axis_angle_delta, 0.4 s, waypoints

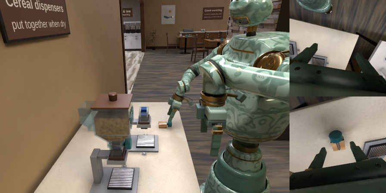R 396 -185 817, 36 2 -93, -3 100 1, 68. L 324 391 1039, 0 0 -100, 0 100 0, 110. Base. Camera 484 886 1375, 6 -93 -37, -100 -5 -3

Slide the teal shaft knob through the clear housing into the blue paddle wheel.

right position: 0.0 -0.2 -5.6; rotation: -0.15 0.39 -0.91 0.6
left position: 0.0 0.0 0.0
base: 0.0 0.0 0.0
